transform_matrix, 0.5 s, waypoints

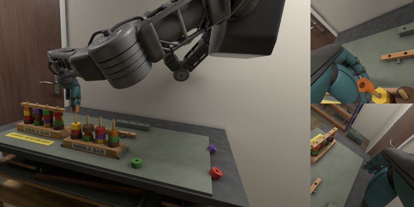R 483 -147 403, 0 0 -100, 100 0 0, 96, tips 15 -12 123, 21 106 124, 4 106 125, -13 107 122. L 598 126 189, 0 -1 -100, -50 86 0, 22, tips 15 -28 124, 24 -64 125, 6 -65 125, -10 -43 55. Base. Camera 94 735 400, 24 -94 -23, -96 -26 7
right matrix: 0.000 1.000 0.000 0.483 1.000 0.000 0.000 -0.147 0.000 0.000 -1.000 0.403; gripper: 0.096; thumb: 0.015 -0.012 0.123; index: 0.021 0.106 0.124; middle: 0.004 0.106 0.125; ring: -0.013 0.107 0.122
left matrix: -0.865 -0.502 -0.003 0.598 -0.502 0.865 -0.006 0.126 0.005 -0.003 -1.000 0.189; gripper: 0.022; thumb: 0.015 -0.028 0.124; index: 0.024 -0.064 0.125; middle: 0.006 -0.065 0.125; ring: -0.010 -0.043 0.055
base: 0.000 0.000 0.000

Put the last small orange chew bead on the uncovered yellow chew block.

left matrix: -0.865 -0.502 -0.003 0.597 -0.502 0.865 -0.005 0.124 0.005 -0.003 -1.000 0.144; gripper: 0.007; thumb: 0.017 -0.038 0.122; index: 0.022 -0.059 0.124; middle: 0.006 -0.059 0.123; ring: -0.010 -0.043 0.056
